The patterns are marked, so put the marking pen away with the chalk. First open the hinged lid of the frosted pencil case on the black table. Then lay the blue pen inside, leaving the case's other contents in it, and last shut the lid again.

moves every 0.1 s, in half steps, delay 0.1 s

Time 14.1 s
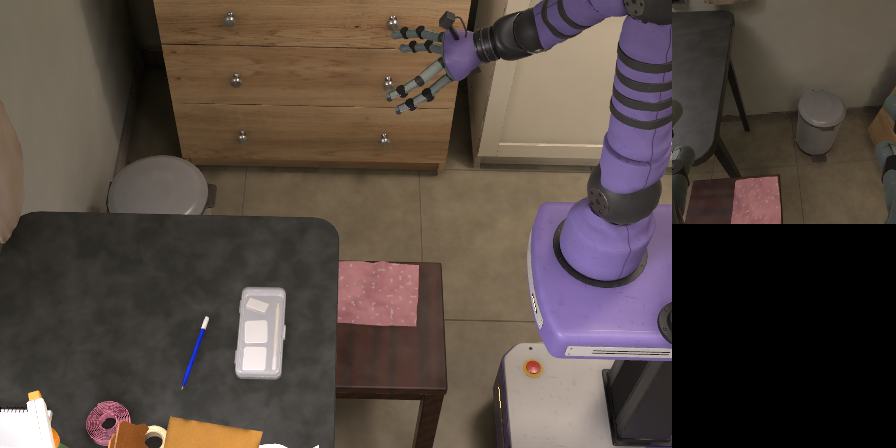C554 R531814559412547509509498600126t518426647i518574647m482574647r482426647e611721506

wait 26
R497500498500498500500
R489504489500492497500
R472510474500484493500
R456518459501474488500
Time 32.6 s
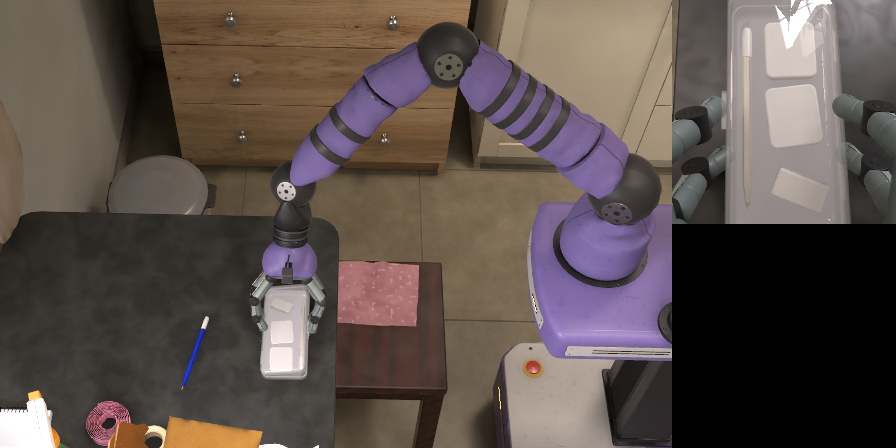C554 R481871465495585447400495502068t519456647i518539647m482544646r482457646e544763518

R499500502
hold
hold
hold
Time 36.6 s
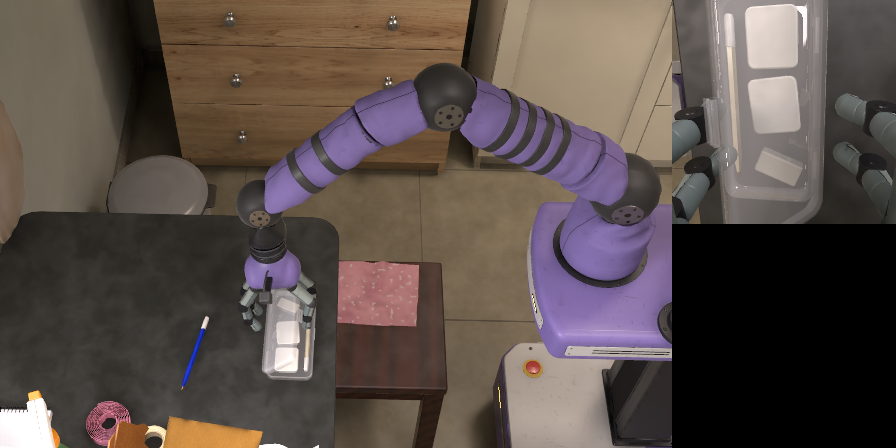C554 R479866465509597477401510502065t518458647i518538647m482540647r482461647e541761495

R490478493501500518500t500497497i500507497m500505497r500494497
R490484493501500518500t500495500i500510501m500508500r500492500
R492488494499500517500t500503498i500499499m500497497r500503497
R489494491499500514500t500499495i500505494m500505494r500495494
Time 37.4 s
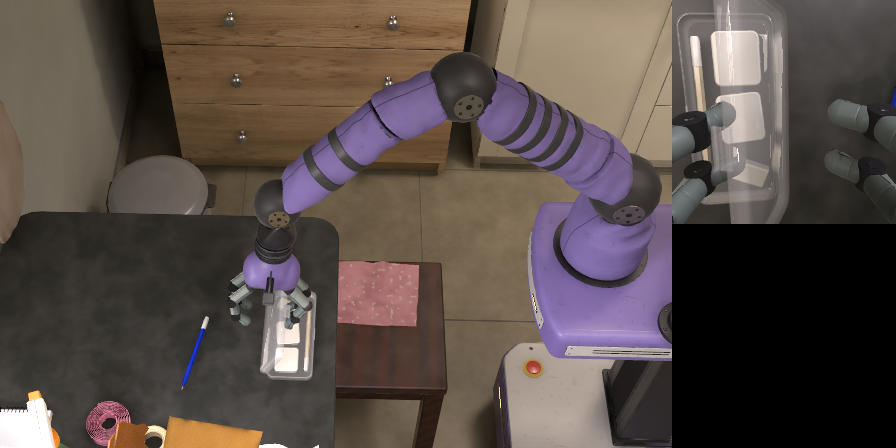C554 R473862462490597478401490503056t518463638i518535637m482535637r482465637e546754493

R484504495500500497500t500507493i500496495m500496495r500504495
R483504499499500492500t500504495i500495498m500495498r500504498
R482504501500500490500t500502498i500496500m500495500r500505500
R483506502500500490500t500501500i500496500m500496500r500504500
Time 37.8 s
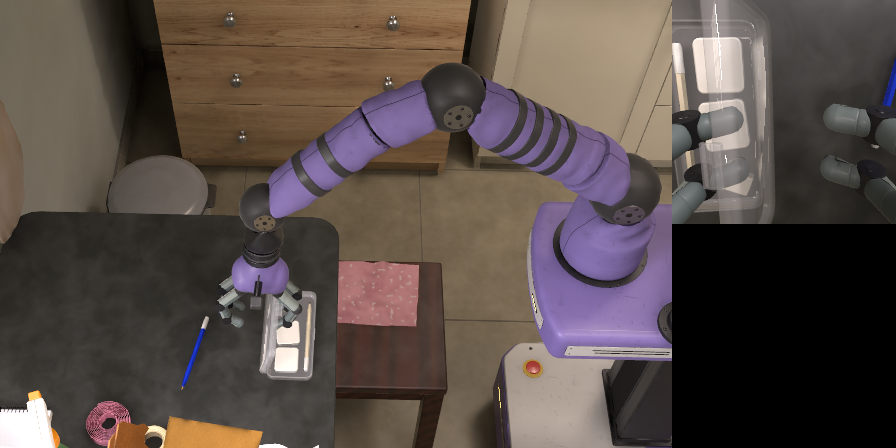C554 R469863461493597478400493502045t518469630i518530631m482530631r482470630e543758491

R480508503t500502500
R476510502500500497500t500503500
R477512500501500496500t500503499i500498499m500498499r500502499
R480516500499500494500t500505498i500493497m500493497r500507497
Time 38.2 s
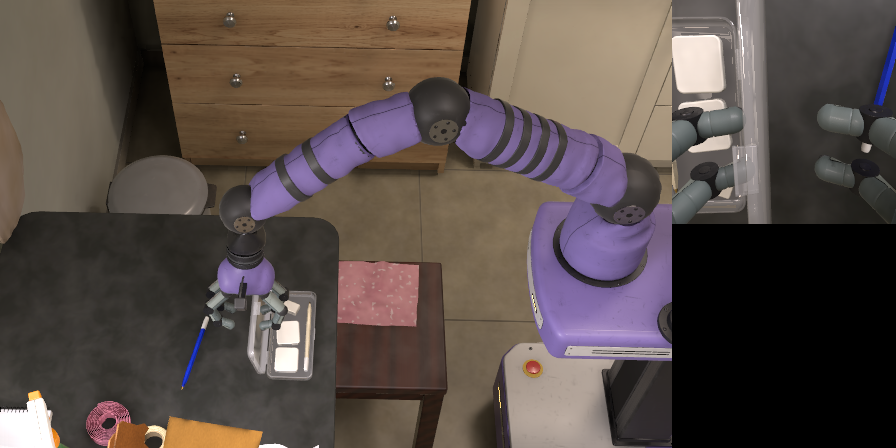C554 R464865461498597478400498502040t518471630i518527631m482527631r482473631e539765491

R482520501t500503499i500495498m500495498r500504498
R482522501500500500500t500499500i500501500m500502500r500498500
R486520499t500492504i500511504m500511504r500489504
R489516501t500497501i500506502m500506502r500494502
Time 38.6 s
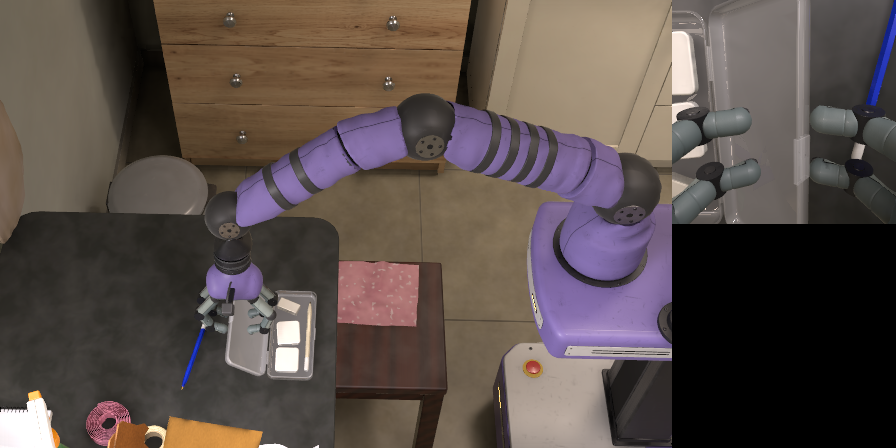C554 R461869461500597477400500502033t518474629i518523629m482523629r482477629e535772490

R489506504t500494503i500508504m500508504r500492504
R489498504t500494507i500509509m500509509r500491509
R489496501500500503500t500492508i500509508
R490494500501500506500t500495506m500505505
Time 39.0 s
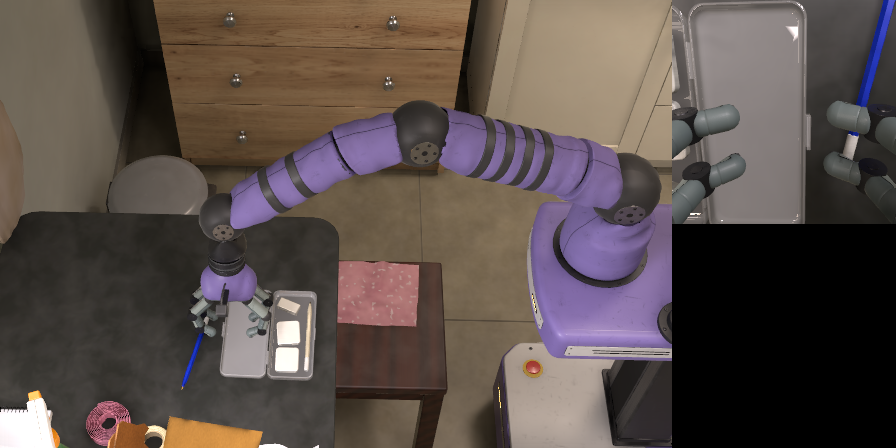C554 R458871462499597477400500502055t518465636i518536637m482536637r482464637e533776490

R496482499500500510500t500496503
R503468500499500514500t500496502
R504474501500500510500t500499500
Rt500501499
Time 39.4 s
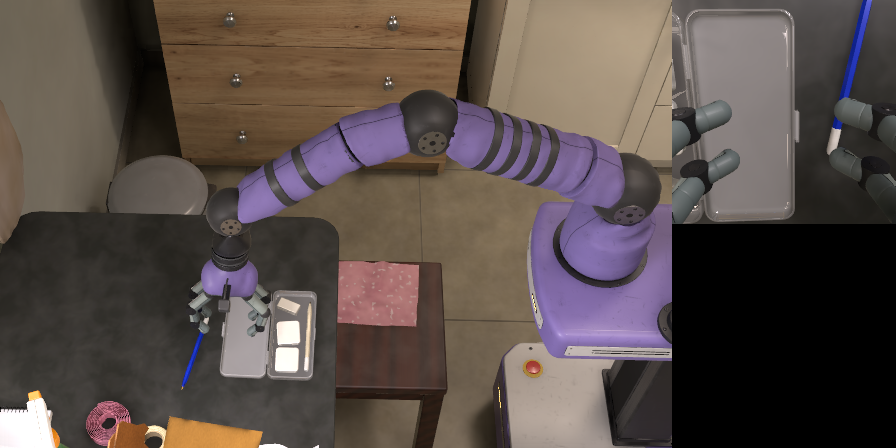C554 R457866462491597477400492502064t518459641i518539640m482539640r482461640e535771490

hold
hold
hold
R501498498
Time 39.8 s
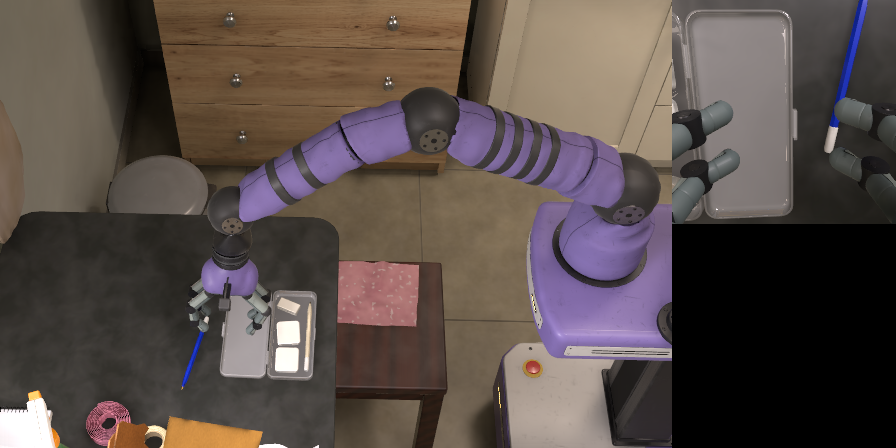C554 R457866461491597478400491502062t518461640i518539640m482539640r482461640e536769491

hold
R499498502
hold
hold
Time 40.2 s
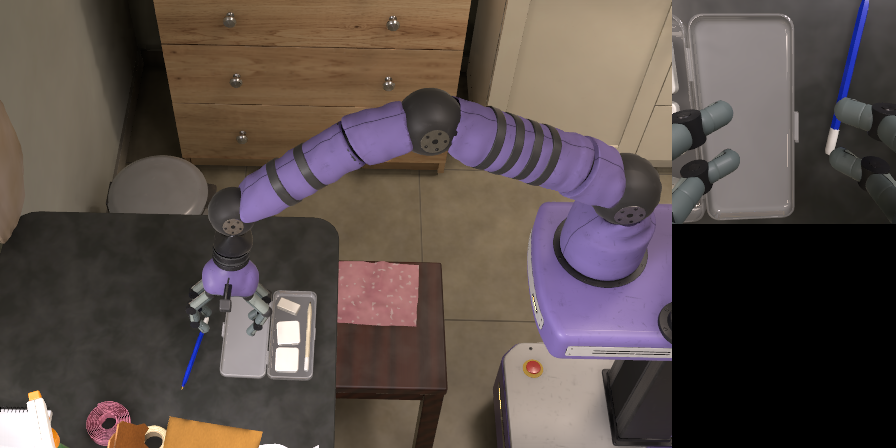C554 R457866461491597478400491502062t518461640i518539640m482539640r482461640e536770490

hold
hold
R481496483491506498500t500504496i500494493m500494493r500506493
R460494464481514495500t500511491i500488491m500489491r500511491
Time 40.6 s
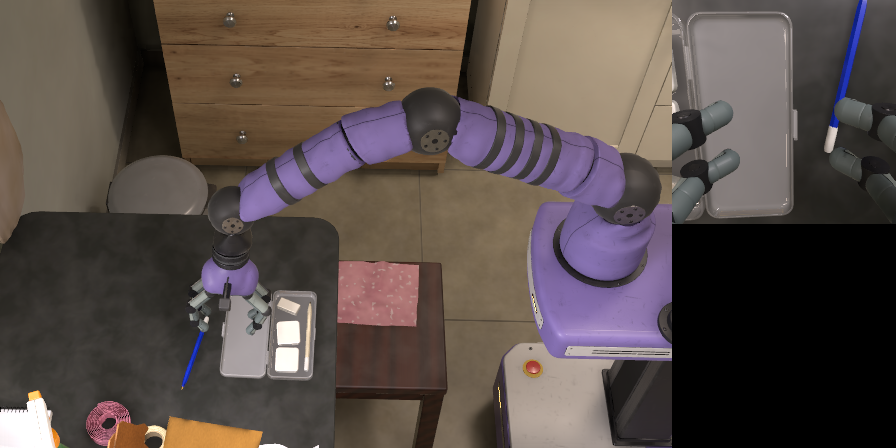C554 R456865461491597477400491503062t518461640i518539640m482539640r482461640e536769490

R453494456478516496500t500511492i500488492m500489492r500511492
R455492457478516496500i500490496m500490496r500510496
R455492457478516496500t500503498r500508498
R455496460480516497500t500502499i500495499m500495499
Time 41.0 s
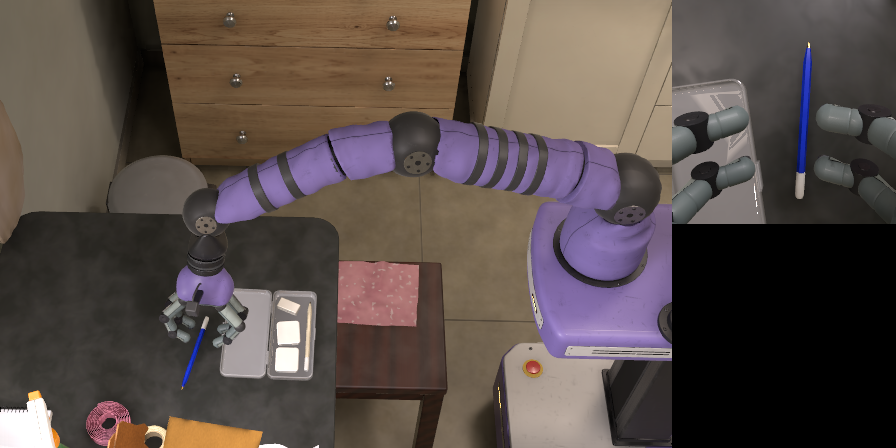C554 R446864451491592462401497516037t518473631i518525631m482526631r482474631e531782490

R473496476487510497500t500503500i500495500m500495500r500505500
R492498494t500503500i500495500m500495500r500505500
Rt500506500i500496500m500496500
Rt500503499i500498499m500498499r500502499
